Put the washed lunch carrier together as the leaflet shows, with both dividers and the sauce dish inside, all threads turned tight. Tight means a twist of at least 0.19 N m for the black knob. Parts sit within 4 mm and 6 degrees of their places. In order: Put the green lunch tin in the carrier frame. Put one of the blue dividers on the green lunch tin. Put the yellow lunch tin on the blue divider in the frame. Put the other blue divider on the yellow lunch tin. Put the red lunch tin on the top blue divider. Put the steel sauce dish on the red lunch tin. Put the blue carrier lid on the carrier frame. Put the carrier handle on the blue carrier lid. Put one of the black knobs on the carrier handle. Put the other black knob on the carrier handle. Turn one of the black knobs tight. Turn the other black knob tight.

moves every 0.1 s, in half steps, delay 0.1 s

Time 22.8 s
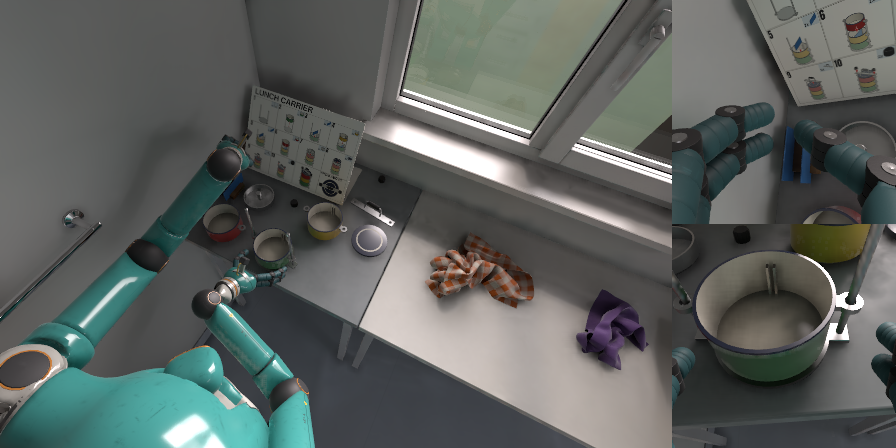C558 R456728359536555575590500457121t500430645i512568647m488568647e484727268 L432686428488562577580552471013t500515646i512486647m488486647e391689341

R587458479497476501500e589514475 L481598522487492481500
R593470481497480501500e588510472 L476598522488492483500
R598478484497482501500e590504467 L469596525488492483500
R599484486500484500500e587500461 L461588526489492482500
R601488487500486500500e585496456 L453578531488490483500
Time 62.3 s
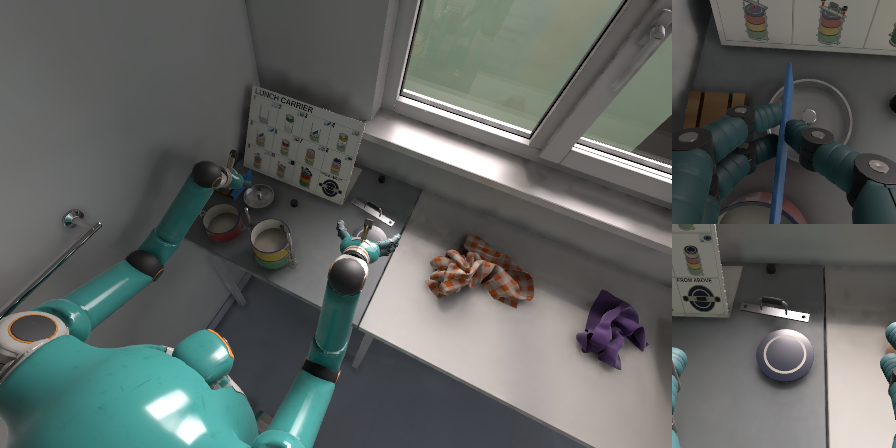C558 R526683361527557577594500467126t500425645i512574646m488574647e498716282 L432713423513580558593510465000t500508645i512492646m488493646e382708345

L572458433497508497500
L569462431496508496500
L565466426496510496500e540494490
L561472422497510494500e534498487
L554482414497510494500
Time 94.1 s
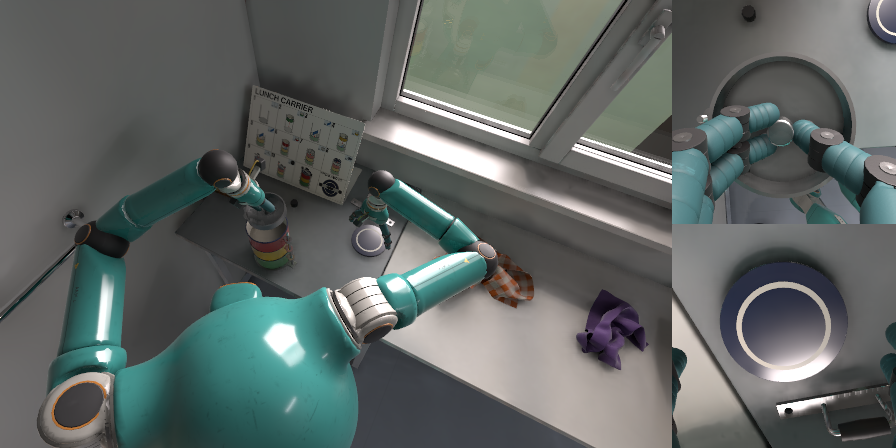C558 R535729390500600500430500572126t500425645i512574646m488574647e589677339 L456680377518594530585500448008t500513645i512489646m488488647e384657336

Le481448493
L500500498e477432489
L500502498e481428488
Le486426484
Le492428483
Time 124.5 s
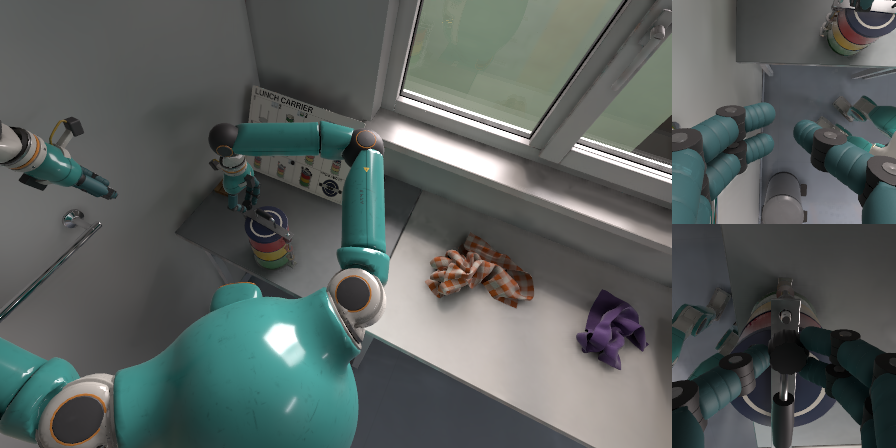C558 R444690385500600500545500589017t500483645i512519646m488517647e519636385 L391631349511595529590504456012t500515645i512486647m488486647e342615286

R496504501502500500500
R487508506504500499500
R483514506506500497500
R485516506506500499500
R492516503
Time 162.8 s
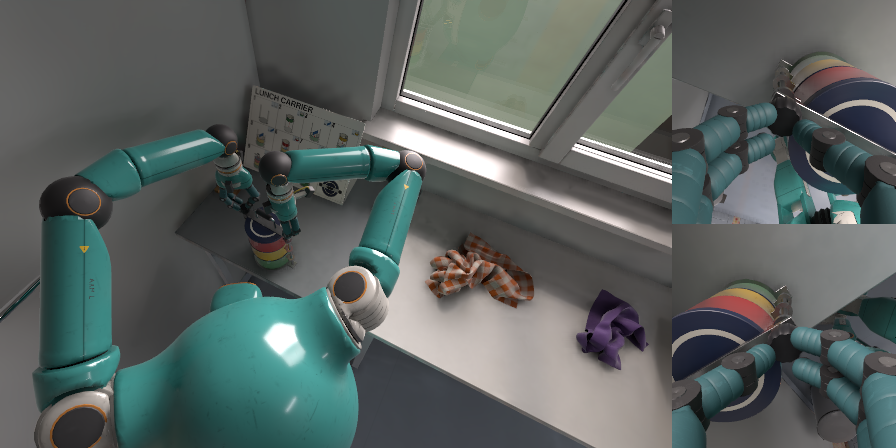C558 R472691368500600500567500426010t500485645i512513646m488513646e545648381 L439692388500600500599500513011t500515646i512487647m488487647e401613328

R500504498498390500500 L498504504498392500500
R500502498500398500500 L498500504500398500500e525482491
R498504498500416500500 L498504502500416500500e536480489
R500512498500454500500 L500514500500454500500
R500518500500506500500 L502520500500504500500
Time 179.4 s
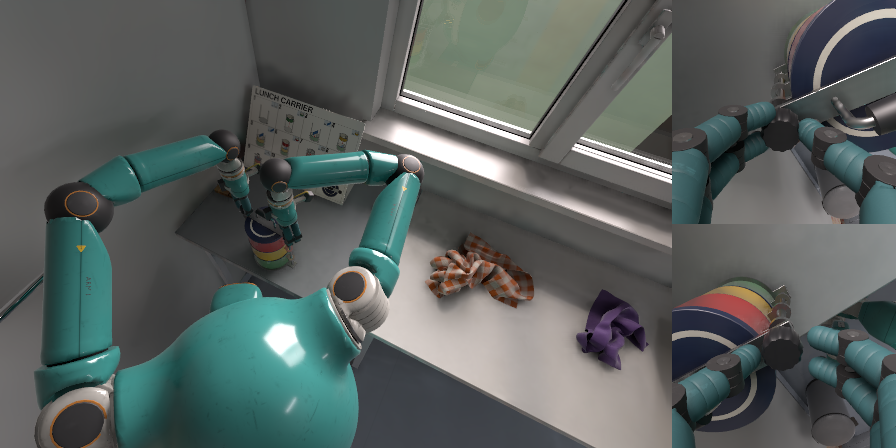C558 R472696368500600500554500416031t500476645i512523646m488524647e545651382 L439696388500600500553500415016t500517647i512487648m488483649e396620331

hold
Rt500508500i500491500m500491499
Rt500510501i500489501m500488500
Ri500489500m500488500
Rt500512500i500493500m500493500
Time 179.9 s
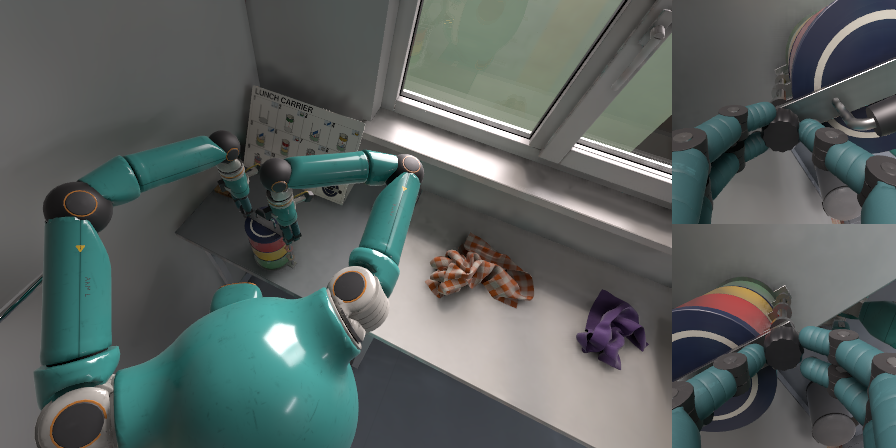C558 R472696368500600500554500416019t500480647i512517648m488515647e545651382 L439696388500600500553500415016t500517647i512487648m488483649e396620331

Rt500516497i500488497m500496499
Rt500521494i500487497m500494498
Rt500524490m500491497
Rt500525487m500489496
Rt500524488m500486496
Rt500523488m500484494
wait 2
R502502498500522500500 L498502502500520500500
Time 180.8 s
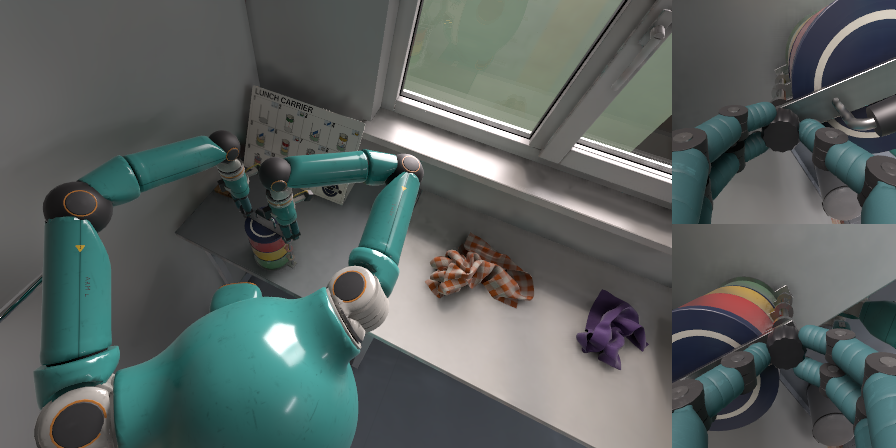C558 R472696368500600500553500415016t500483647i512518649m488513648e544651382 L439696388500600500553500415016t500517647i512487648m488483649e396620331

R500502498500542500500 L498502500500540500500
R502502498498550500500 L498502500500548498500
R502502500498550500500 L498502500500550500500
R502502500500550498500 L498502500500548500500e496506501
R504502501500550498500t500505497m500496498 L498502500500550500500
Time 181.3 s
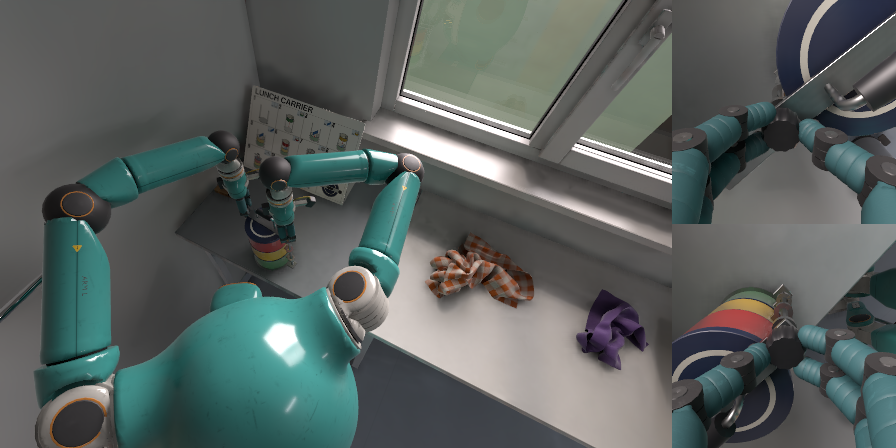C558 R472696368500600499518499402015t500483647i512518649m488514648e544650382 L439697388500600500518500402015t500517647i512487648m488484649e394622332

R504504501500550500500t500507496m500494497 L498502500500550500500
R504504501500552500500t500510495m500491496 L498502500500550500500
R504502501500552500500t500515493m500488495 L498502500500550500500t500495497i500504497
R504502502500548498500t500519491m500486494 L500502500500548500500t500492496i500507496e496506501
R504502502500530498500t500523490m500484494 L500502498498530500500t500489495i500509495
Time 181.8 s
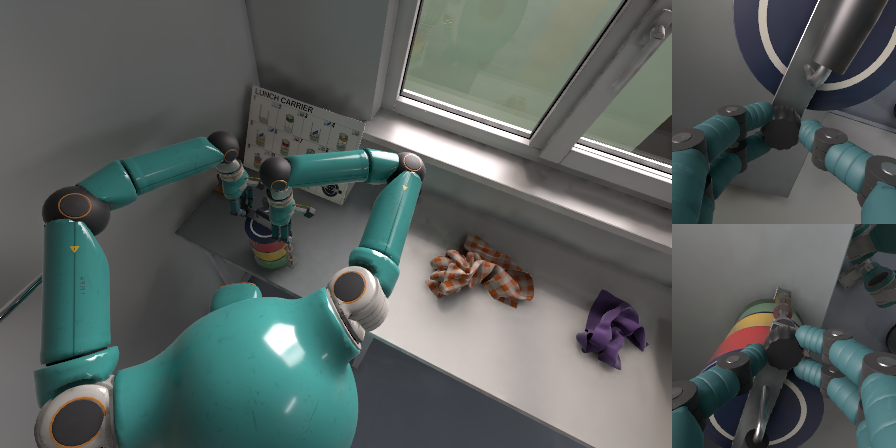C558 R472696368500600499473499404016t500481646i512516649m488514647e545649382 L438697388500600501474501404016t500518647i512484648m488486648e392625332

L502500496498512500500t500485494i500514494
Lt500481492i500518492
Rt500505500m500496499 Lt500478491i500518493
R502500498502506500500t500507500m500494499 L502500496500504500500
R504502499502522500500t500510499m500491498 L502500496500518500500
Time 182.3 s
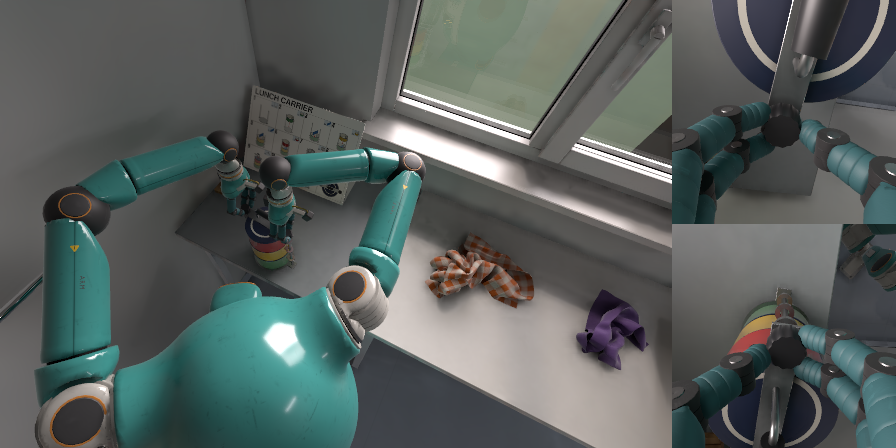C558 R472696368500600499465499406016t500482647i512517649m488514647e545649382 L438697388500600500464500407015t500517646i512483647m488487648e392625332

R504502501500536500500t500515496m500489497 L502500498500534500500t500494499i500510499
R504502501500544498500t500518494m500487496 L502500498498542500500t500492498i500515497
R504502501500544498500t500520491m500486495e504490497 L502500496498542500500t500490498
R502502500500528500500 L503502494498528500500t500487496m500508497
Lt500484494m500506498
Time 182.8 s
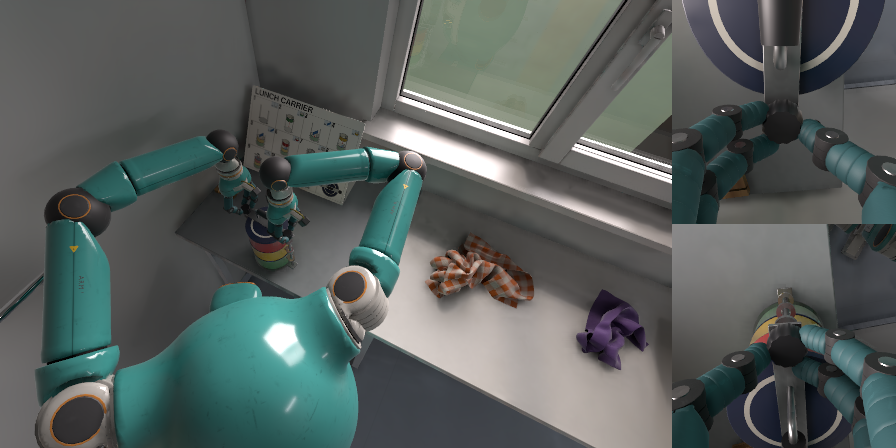C558 R472696368500600500438500422014t500484647i512519650m488512648e546647381 L438696389500600500438500422014t500517647i512482649m488490648e391627333

Lt500482492i500516496m500505498
hold
L503502494500500500500
R502502498
R500502498500506500500 L503502494498504500500
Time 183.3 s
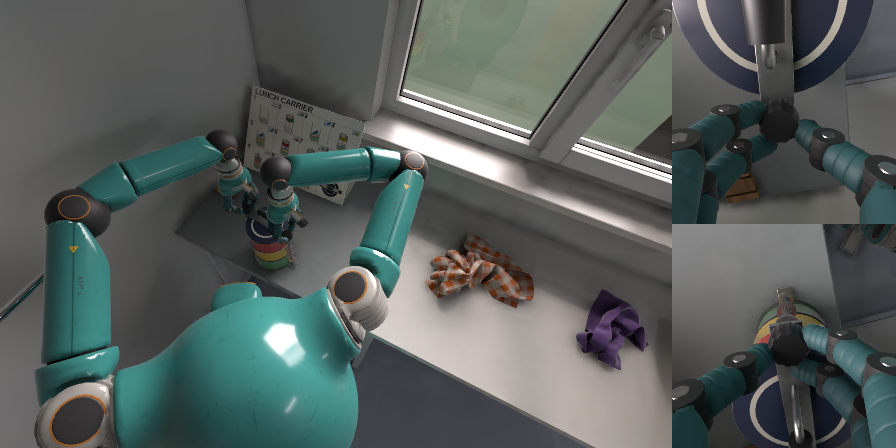C558 R472696368500600499436500423014t500485647i512519650m488511648e546647381 L438697389501600501436501423014t500515646i512480650m488488648e390627332

R500502498500520500500t500501498m500500498 L503502494498520502500
R502502498500536500500t500502497 L503502494500536502500
R502502500502546500500t500504496m500500497 L501502494500542502500e500502502
R500500502502544500500t500509496m500497497 L503502492498542500500
R499500504502528500500t500513495m500495497 L505502495498528500500
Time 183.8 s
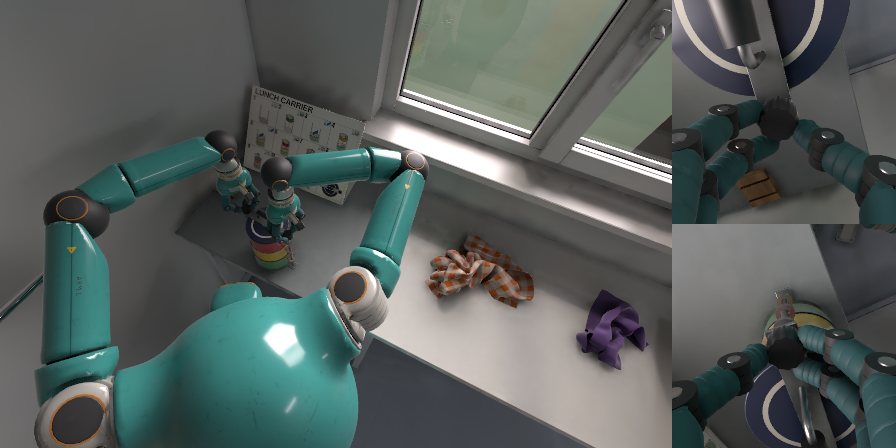C558 R473696368500600499419499442016t500482645i512516649m488514646e546647381 L438697389500600501419501441013t500514646i512478651m488490648e389628333

Rt500517495m500492498
L507502493
Lt500501500
Rt500506499m500494500 L507502493498504500500
Rt500508498m500491500 L505502493498520502500t500500499
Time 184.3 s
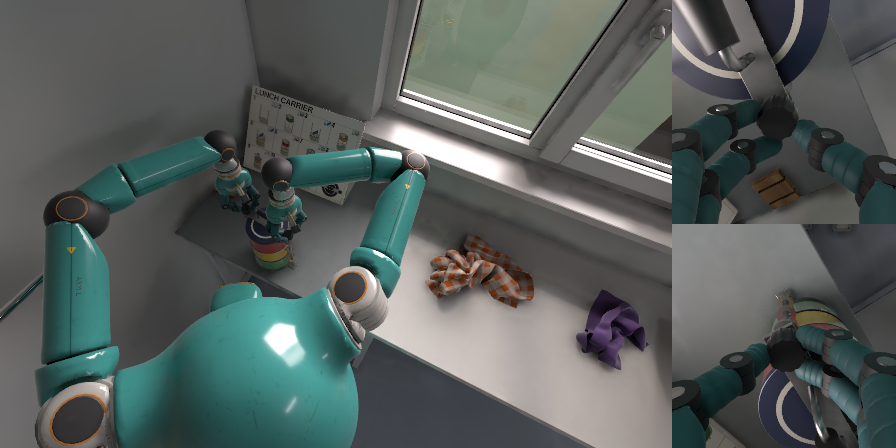C558 R473696368500600499415500448015t500483646i512516649m488515647e547647381 L438697389501600501415501448013t500516646i512478651m488493647e389629333

Rt500511497m500489499 L505502495498536502500t500496498i500516496m501500500
Rt500515495m500487498 L502502496500544500500t500491497i499514497m502497501
Rt500518493m500485495 L501502496500542500500t500486495i499512497m502497501e498500500
Rt500521491m500483493 L501500496498526500500
L502502496
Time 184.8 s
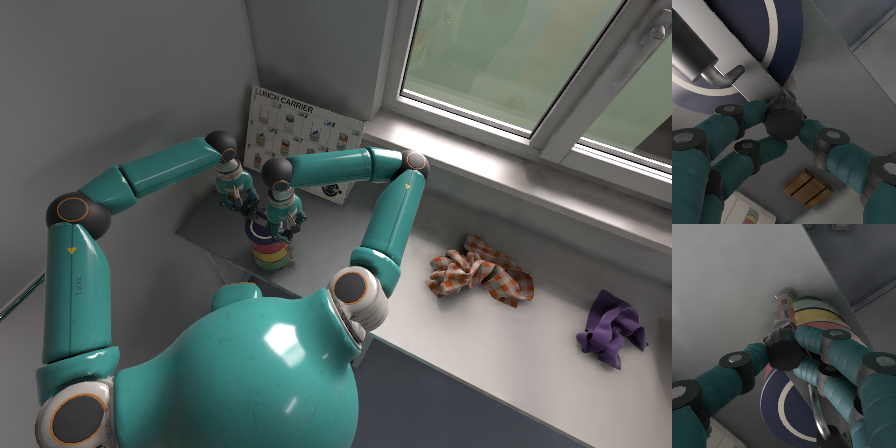C558 R473696368500600499415499448015t500482647i512515649m488513649e547647381 L438697388500600500403500477012t500517646i512481651m488495646e389630333

Lt500496499i500514496
Rt500505498m500498498 Lt500494499
Rt500508497m500498497 L502502496500498500500t500492498m500499500
R498500504500490500500t500511495m500499497 L502502496500488500500t500489497i500514497
R498500504500480500500t500515493m500496496 L502502496498480502500t500487495
R498500504502484500500t500518491m500493496 L502502496498484502500t500485494i500515497
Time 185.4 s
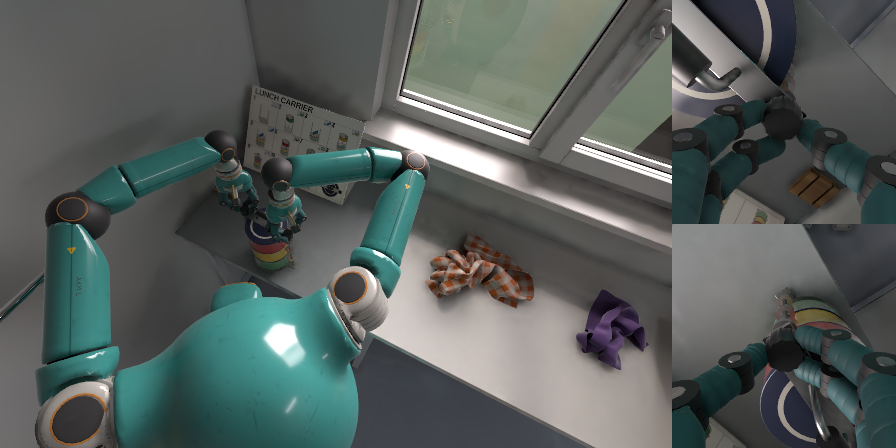C558 R473696368500600499416499446016t500482647i512515649m488514647e546647381 L438697388501600500403501475012t500517647i512481651m488494646e389630333

Rt500521490m500490496 L504502497
Lt500497498
Lt500495497
Lt500495497i500511497
Lt500496499i500502500
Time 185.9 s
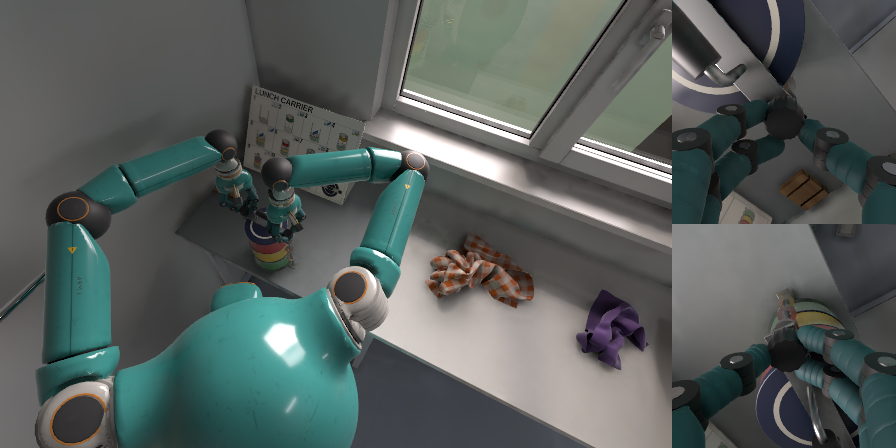C558 R473696368500600499420500440015t500484645i512517649m488515646e546647381 L438697388500600500405500469014t500519647i512483652m488493646e389629333

Lt500498500i500497500m500499500
Lt500499500i500495500m500498500
Lt500501500i500494500m500496500
Lt500502499i500494500m500495500
Lt500510499i500487497m500485500
Lt500512498i500487495m500482500
Li500492495m500487500
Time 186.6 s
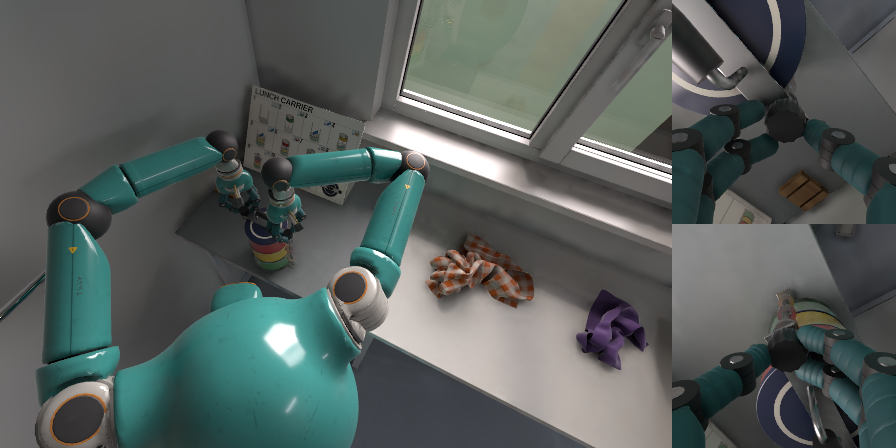C558 R473696368500600499420500440015t500484645i512517649m488515646e546647381 L438697388500600500405500469029t500525646i512474650m488484646e390629333

Lt500501499i500500497m500494500
L500500500500492500500t500496500i500504500
L500500500500460500500t500495500i500505500
L500500500500424500500e504486497
L500500500500406500500i500502500
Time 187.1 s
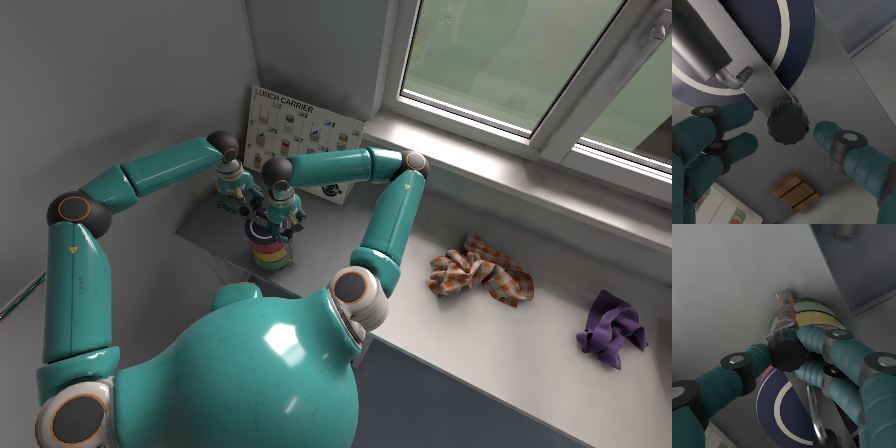C558 R473696368500600499420500440015t500484645i512517649m488515646e546647381 L438697388500600500410500457037t500528645i512473646m488475646e390629333

L502500500498404498500t500499500e507482495
L500502500498406498500
L500502500500404500500
L502500500498404500500e515482496
L502500502498404500500
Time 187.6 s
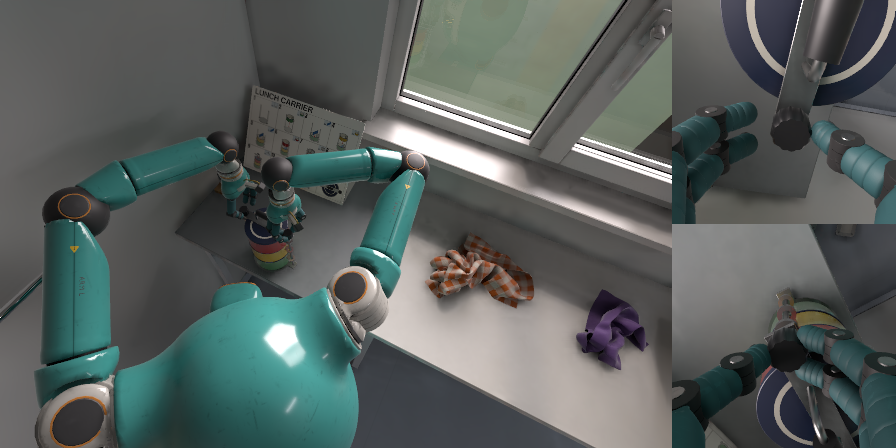C558 R473696368500600499420500440015t500484645i512517649m488515646e546647381 L439697388500600500486500401035t500526645i512475646m488475646e393623332

L500500502500404500500
L500502502500410500500
L500500502498444500500e510488497
hold
L500500500500498500500
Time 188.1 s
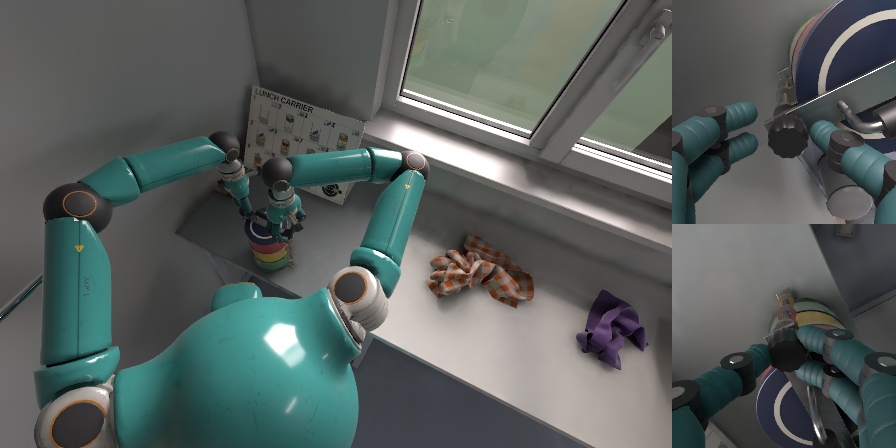C558 R473696368500600499420500440015t500484645i512517649m488515646e546647381 L439697388500600500553500415035t500526645i512475646m488475646e395620331

L498500500
hold
L497500496
L495498491
L497498492
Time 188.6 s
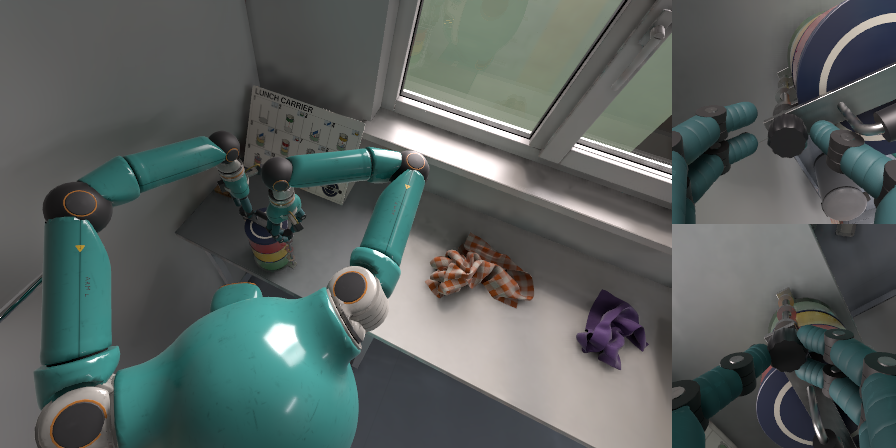C558 R473696368500600499420500440015t500484645i512517649m488515646e546647381 L439697388500600500553500415035t500526645i512475646m488475646e395620331

hold
hold
hold
Lt500486500i500511501m500511501
hold
Li500512500m500511500
